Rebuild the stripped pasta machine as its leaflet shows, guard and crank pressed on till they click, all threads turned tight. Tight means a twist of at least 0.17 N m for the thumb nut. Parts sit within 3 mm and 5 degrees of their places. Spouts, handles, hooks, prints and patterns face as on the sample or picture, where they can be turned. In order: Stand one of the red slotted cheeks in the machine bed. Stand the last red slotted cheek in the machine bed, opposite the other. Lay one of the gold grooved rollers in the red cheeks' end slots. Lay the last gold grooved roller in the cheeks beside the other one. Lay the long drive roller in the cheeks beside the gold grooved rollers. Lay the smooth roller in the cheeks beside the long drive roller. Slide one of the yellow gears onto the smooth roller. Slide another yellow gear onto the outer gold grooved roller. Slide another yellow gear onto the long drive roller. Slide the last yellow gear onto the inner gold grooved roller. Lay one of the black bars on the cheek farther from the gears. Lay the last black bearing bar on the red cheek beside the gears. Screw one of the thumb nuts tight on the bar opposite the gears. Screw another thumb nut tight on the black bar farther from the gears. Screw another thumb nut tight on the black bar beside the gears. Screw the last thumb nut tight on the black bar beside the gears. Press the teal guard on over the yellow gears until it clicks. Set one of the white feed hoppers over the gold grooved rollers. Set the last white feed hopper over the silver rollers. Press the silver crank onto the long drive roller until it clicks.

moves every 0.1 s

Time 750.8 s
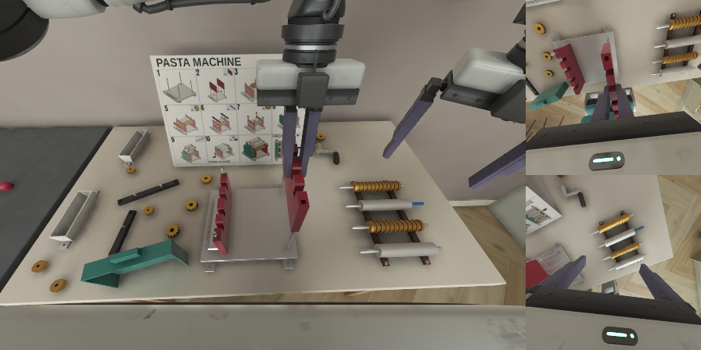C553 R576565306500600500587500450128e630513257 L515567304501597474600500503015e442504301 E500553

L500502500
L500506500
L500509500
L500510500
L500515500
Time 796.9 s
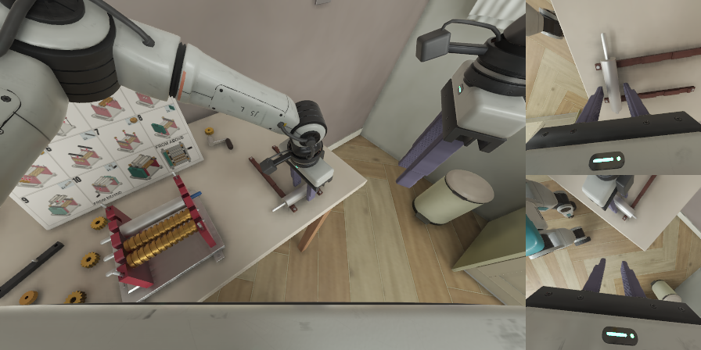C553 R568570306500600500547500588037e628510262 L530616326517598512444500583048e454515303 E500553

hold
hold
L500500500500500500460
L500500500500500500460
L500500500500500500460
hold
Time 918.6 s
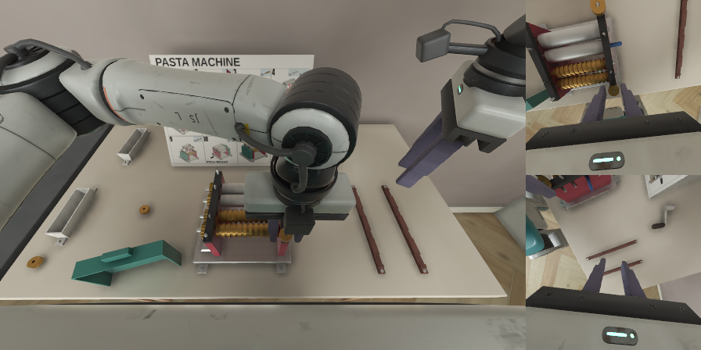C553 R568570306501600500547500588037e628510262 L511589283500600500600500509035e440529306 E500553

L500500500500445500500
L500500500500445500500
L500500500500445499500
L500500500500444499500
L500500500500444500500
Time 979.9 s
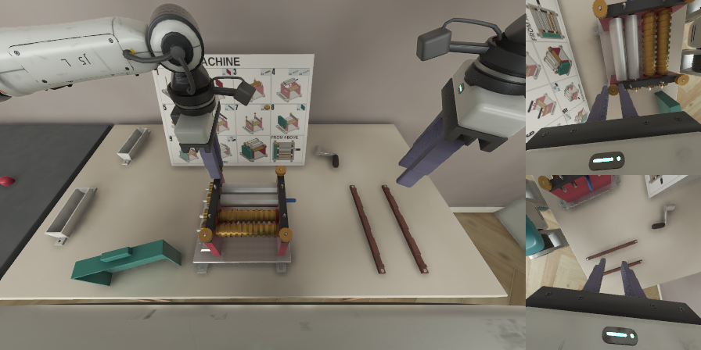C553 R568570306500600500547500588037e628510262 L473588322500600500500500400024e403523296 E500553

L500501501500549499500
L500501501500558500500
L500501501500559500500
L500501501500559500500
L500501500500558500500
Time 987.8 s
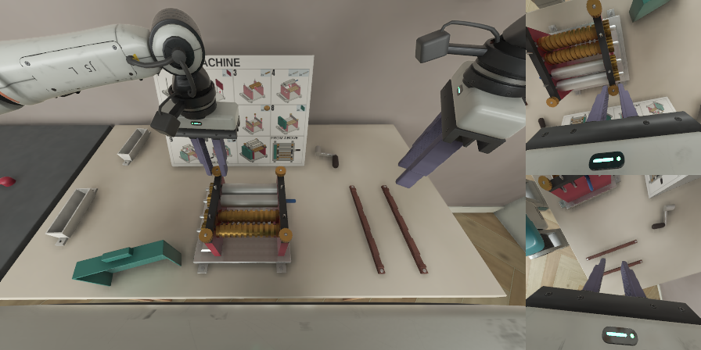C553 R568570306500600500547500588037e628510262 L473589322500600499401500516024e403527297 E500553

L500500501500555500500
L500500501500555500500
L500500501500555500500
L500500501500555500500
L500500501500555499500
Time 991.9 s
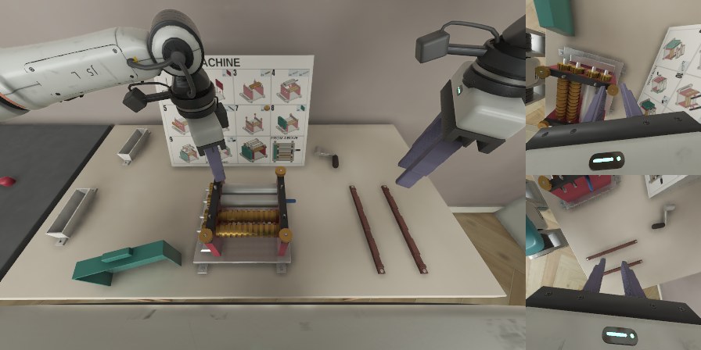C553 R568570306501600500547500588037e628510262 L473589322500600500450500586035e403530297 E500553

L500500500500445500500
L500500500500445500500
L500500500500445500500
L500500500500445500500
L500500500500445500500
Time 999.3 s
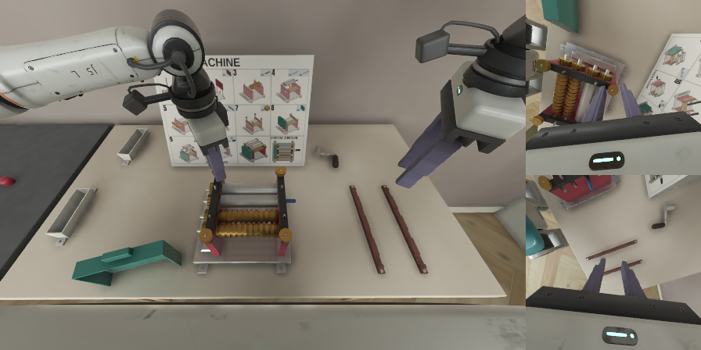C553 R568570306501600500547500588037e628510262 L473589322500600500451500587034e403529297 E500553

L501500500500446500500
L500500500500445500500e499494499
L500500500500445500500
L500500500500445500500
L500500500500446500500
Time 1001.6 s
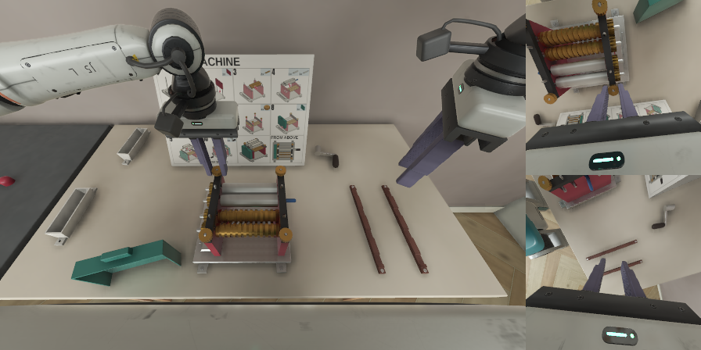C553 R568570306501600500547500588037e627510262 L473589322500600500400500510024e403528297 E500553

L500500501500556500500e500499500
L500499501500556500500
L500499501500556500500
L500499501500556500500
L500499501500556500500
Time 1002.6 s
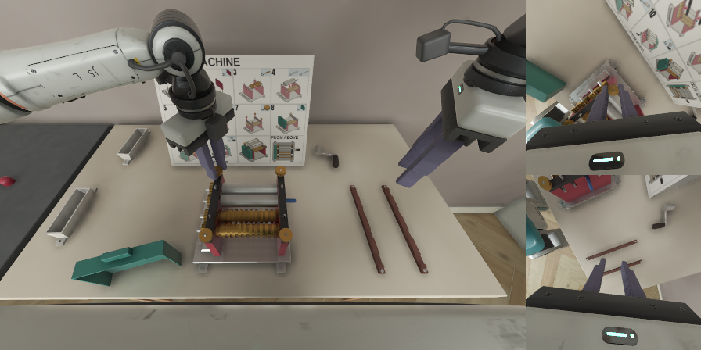C553 R568570306501600500547500588037e628510262 L473589322500600500560500580024e403530297 E500553

L500499501500555500500
L500499501500547500500
L500499501500539500500
L500499501500535500500
L500499501500532500500
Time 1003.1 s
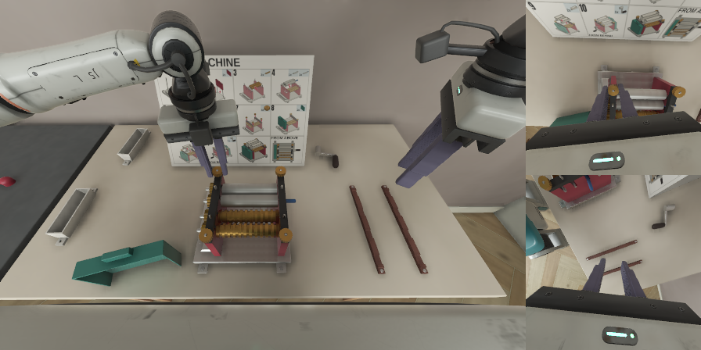C553 R568570306501600500547500588037e628510262 L473589322500600500599500512024e403531297 E500553

L500499501500520500500
hold
hold
L500499501500514500500
L500499501500527500500
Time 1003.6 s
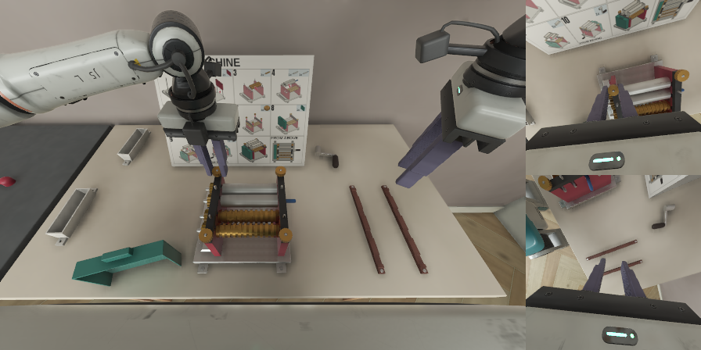C553 R568570306500600500547500588037e628510262 L473589322500600500599500487024e403532297 E500553

L500499501500532500500
L500499500501531500500e498497499
Re501504501 L500499500501520500500
hold
L500499500
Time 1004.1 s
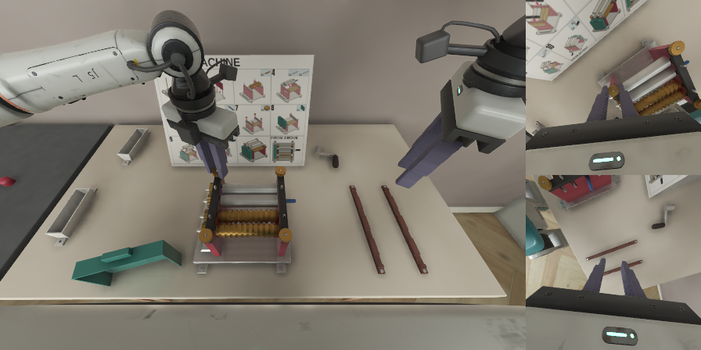C553 R568570306500600500547500588037e628511262 L473589322500600500589500454024e403531297 E500553

hold
L500499500500501500511
hold
hold
hold
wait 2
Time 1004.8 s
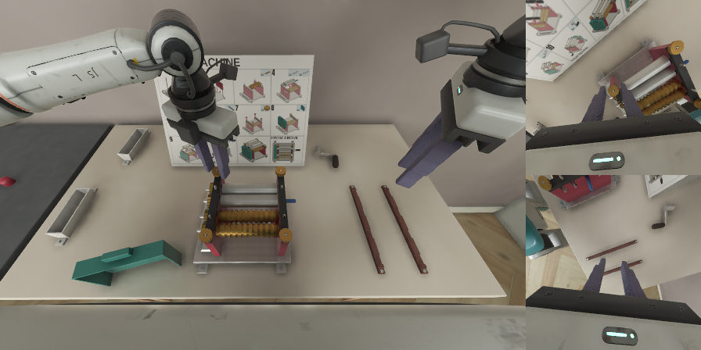C553 R568570306500600500547500588037e628511262 L473589322500600500589500454035e403531297 E500553

L500493500
L500484500
L500474500
L500469500
L500475500
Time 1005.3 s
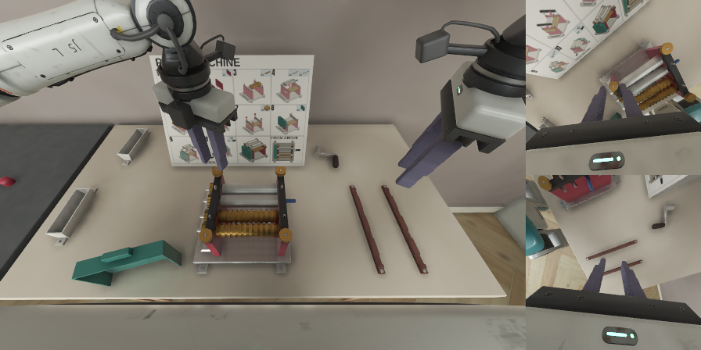C553 R568570306501600500547500588037e628511262 L473581322500600501589500454035e404527297 E500553

L500484500
L500492500
hold
hold
hold
B499500504
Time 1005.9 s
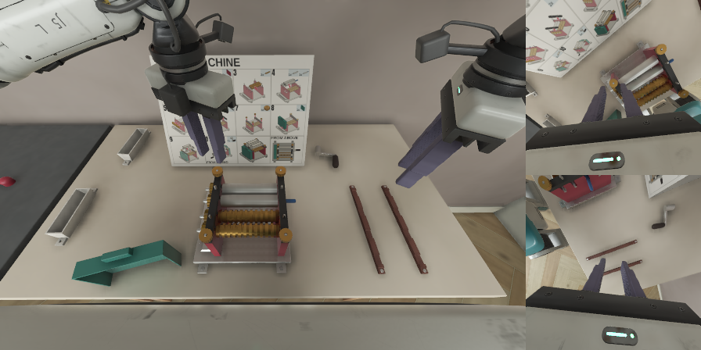C553 R568570306501600500547500588037e628511262 L473574322500600500589500454035e404524297 E500553

B498500516
B496500533
L498500500 B493500549
R498500500 B492500560
B491499565
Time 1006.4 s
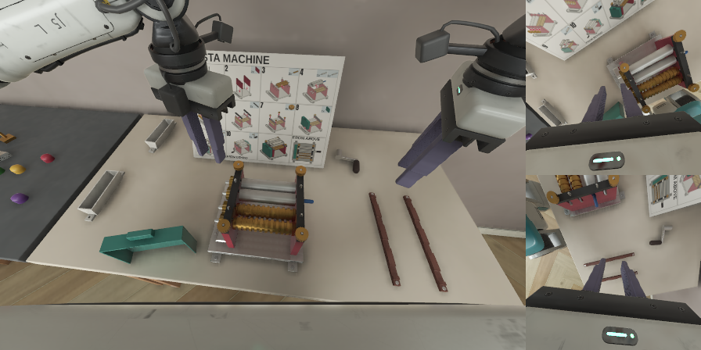C553 R568570306500600500547500588037e626511265 L473575322500600500589500454035e402524294 E500553

B491499565
B492499560
B493500549
L500500500 B495500535
R501500500 B498500518
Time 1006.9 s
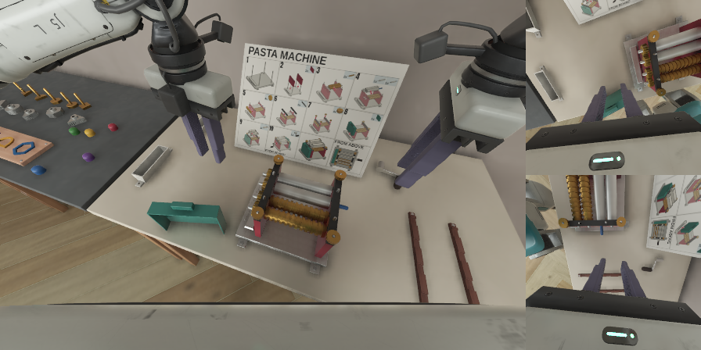C553 R568570306501600500547500588037e628510262 L473574322500600501589500454035e404524297 E500553

L501500500
R502500500 L502500501
hold
hold
hold
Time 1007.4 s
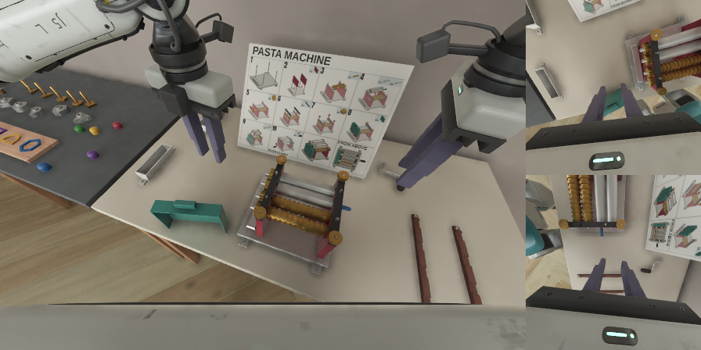C553 R568570306500600500547500588037e628511262 L473574322500600500589500454035e404524297 E500553

hold
L500500499500499500500
L497501496500496500500e496494497
L493502492500490500500e490489493
L491502489500481500500e489490492
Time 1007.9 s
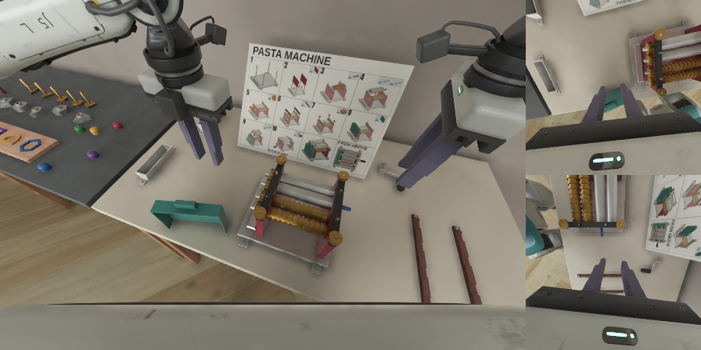C553 R568570306500600500547500588037e628511262 L472575321500600501592500460035e402522296 E500553

L491502488500474500500
L491502489500471499500
L491503488499470499500
L491503488499470500500
L491502489500470500500
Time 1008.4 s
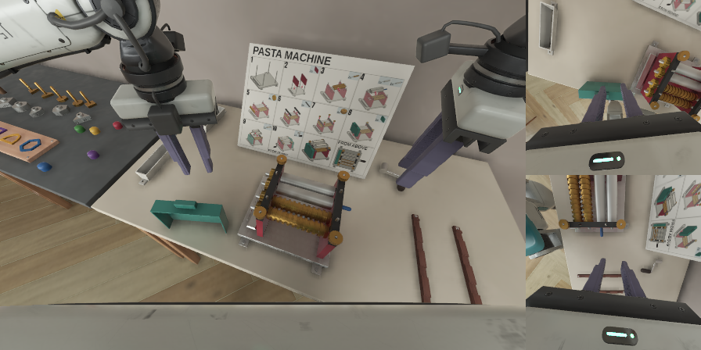C553 R568570306500600500547500588037e628511262 L467576314500600500599500513035e396521291 E500553

L491502489500470500500
L491502489499470500500
L491502489499470500500
L491502489500470500500e490496491
L491503489500470500500e490494490
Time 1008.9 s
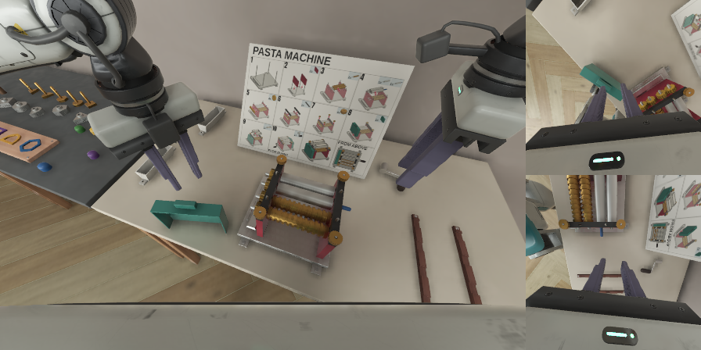C553 R568571306500600500547500588037e628511262 L461578308500600501573500569035e390521287 E500553

L491503488500470500500
L492505490500470500500
L493508491499470500500
L495511493499470500500
L497513496500472500500
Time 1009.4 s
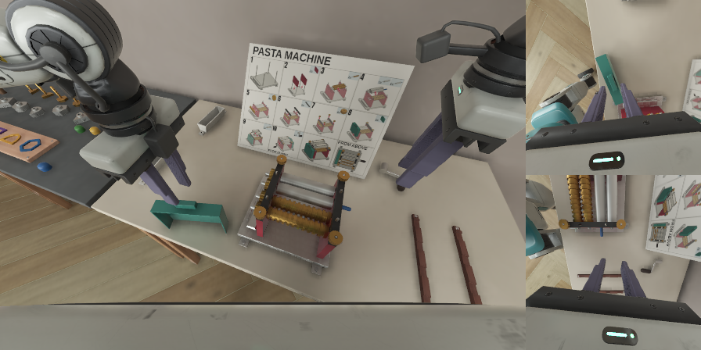C553 R568570306500600500547500588037e628511262 L458581303500600500529500596035e386520283 E500553

L498513498500479500500
L499512499500488500500
L500507500500495500500
hold
L500500500
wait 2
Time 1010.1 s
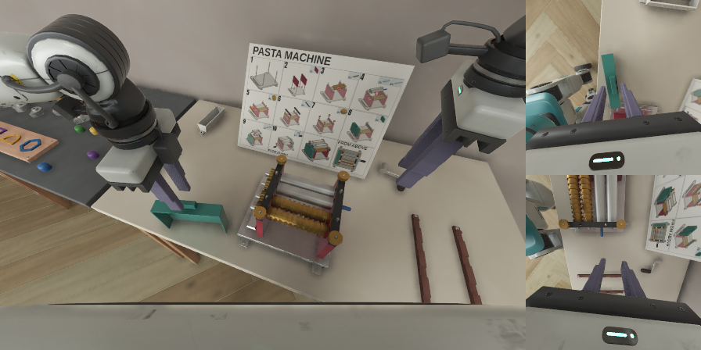C553 R568570306500600500547500588037e628511262 L457586302500600500508500600035e385522282 E500553

L500506500
L500512500
L500516500
L500517500
L500515500
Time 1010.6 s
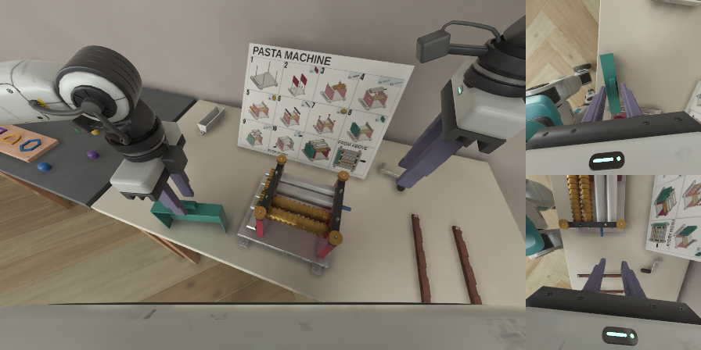C553 R568570306501600500547500588037e628511262 L457593302500600500508500600035e385525283 E500553

L500511500
L500505500
hold
hold
L500500500500499499465
hold
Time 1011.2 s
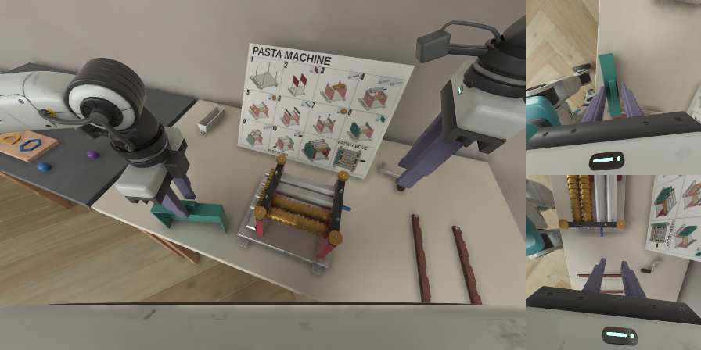C553 R568570306500600500547500588037e628511262 L457595302500600500508500600035e385527283 E500553

L500500500500500500500
hold
hold
hold
hold
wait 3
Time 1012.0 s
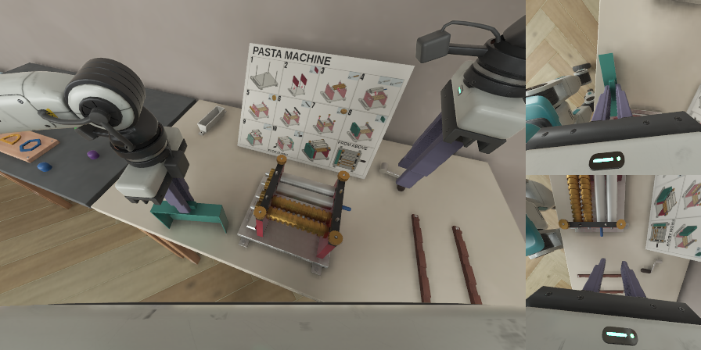C553 R568570306501600500547500588037e628511262 L457595302500600500508500600012e385527283 E500553

L500492500e500492499
L500483500500499500500
L502473502500492500500
L505467504500484500500
L513473510500477500500
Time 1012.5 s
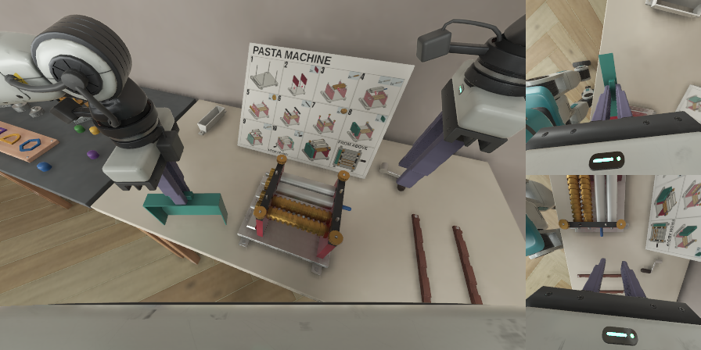C553 R568570306501600500547500588037e628511262 L458584303500600500495500600012e386521283 E500553

L520485515500472500500
L524494519500470500500
L525498520500470500500
L525499520501470500500e525491516
L526499520501470500500
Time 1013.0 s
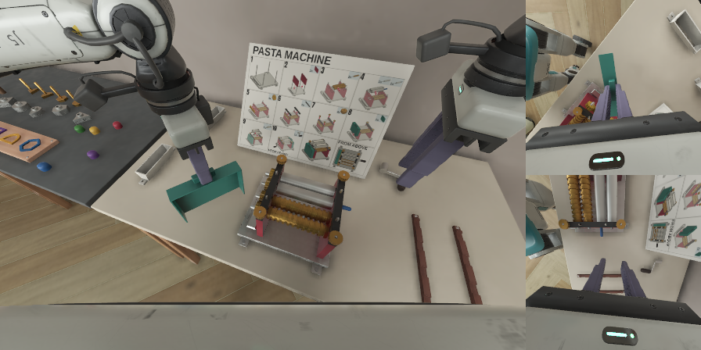C553 R568570306501600500547500588037e628511262 L471580313500600500443500582012e399516292 E500553

L526499519501471499500
L527501517501471499500
L529505510501470500500
L532509502500472500500
L533512495500482499500
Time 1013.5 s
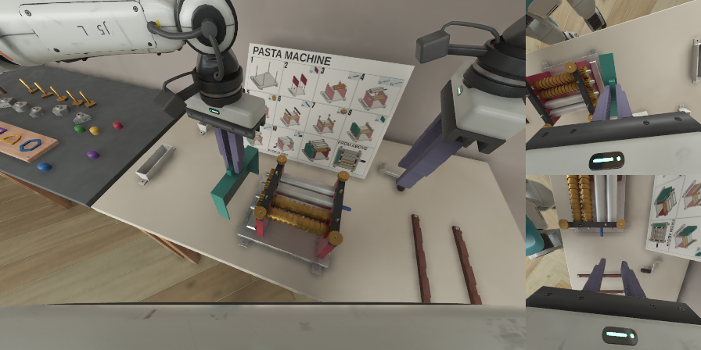C553 R568571306501600500547500588037e628511262 L485582320499600500410499544012e414514300 E500553

L531513491501493499500
L523510491501498500500
L515507494
L507503497
hold
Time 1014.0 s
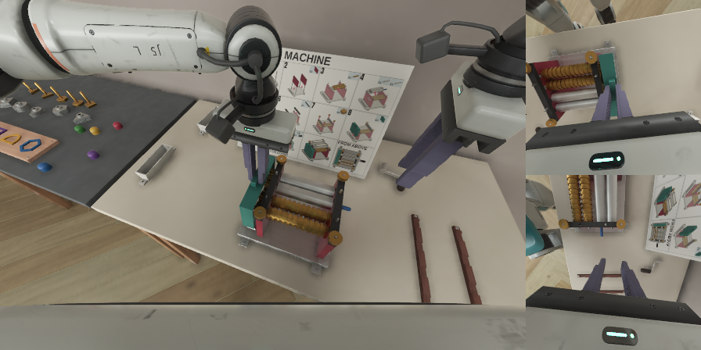C553 R568570306501600500547500588037e628511262 L497587316500600501406499534012e424516303 E500553

hold
L500500500
hold
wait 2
L501502501
L502505501499500500500
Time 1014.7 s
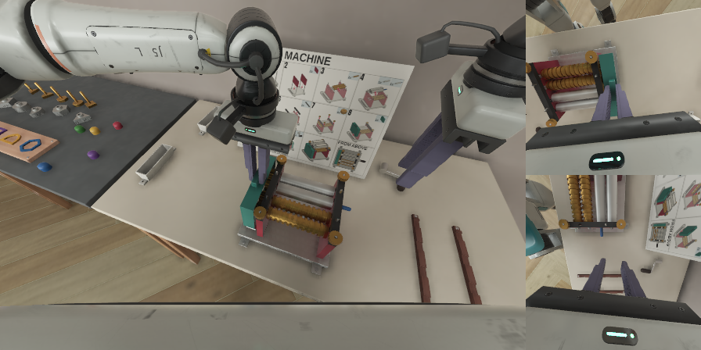C553 R568570306501600500547500588037e628511262 L498588316500600501406500534012e424516303 E500553

L501507500
L500508500
L500508500
L500507500
hold
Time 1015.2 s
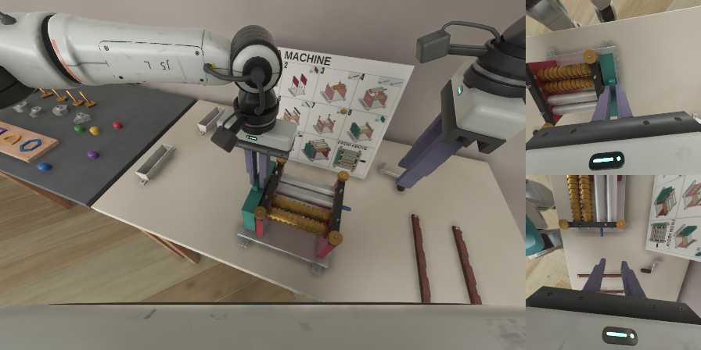C553 R568570306500600500547500588037e628511262 L498592316500600500406500534012e424518303 E500553

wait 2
L500503500
L500506500
L500509500
L500513500
L500516500
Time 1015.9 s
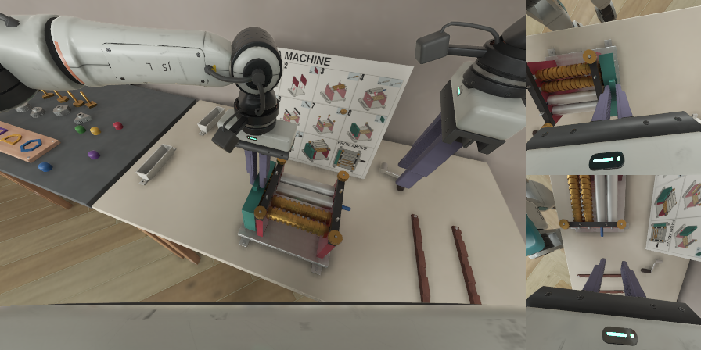C553 R568571306501600500547500588037e628511262 L498592317500600500406500534012e424519304 E500553

L500517500
hold
hold
L500512500e499502500
L500507500e498498499
L500502500e500500500
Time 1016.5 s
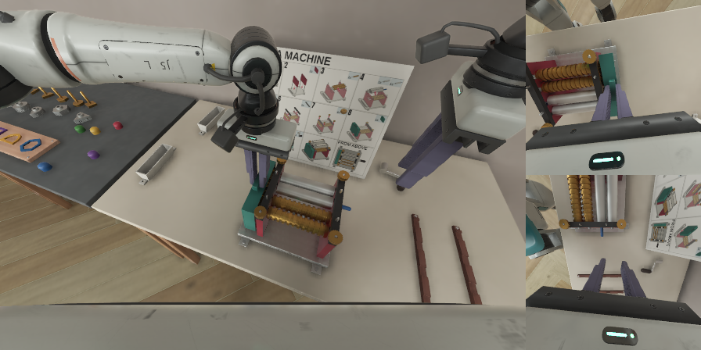C553 R568570306501600500547500588037e628511262 L498592317500600500406500534012e424517303 E500553

L500498500e499500500
L501497500e500498500
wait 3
L501498500
L500499500500500500512
L500500500
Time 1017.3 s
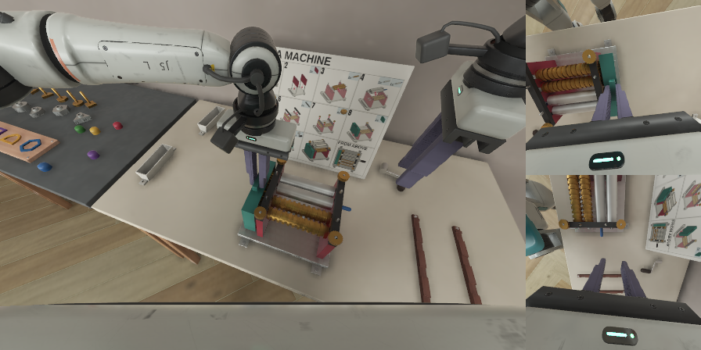C553 R568571306501600500547500588037e628511262 L498592317500600500406500534012e424518303 E500553

hold
hold
hold
hold
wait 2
R507500499500501500500 L500492499
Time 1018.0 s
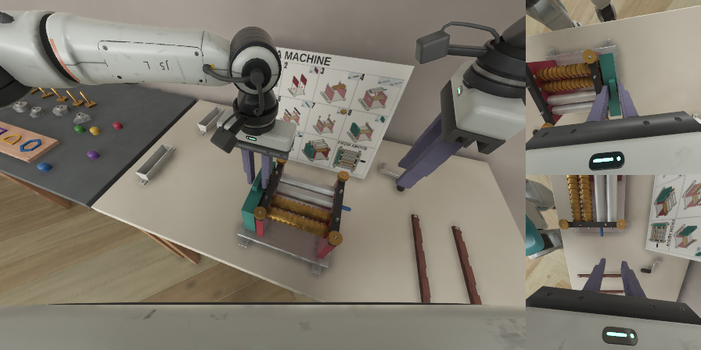C553 R568571306501600500547500588037e628511262 L498592317500600500406500534024e424518303 E500553

R515500499500504500500 L499482500500500500540
R527500497500509500500 L491471504
R537500496500514500500 L480467509
R538500496500514500500 L465480515
R533500497500512500500 L455498520
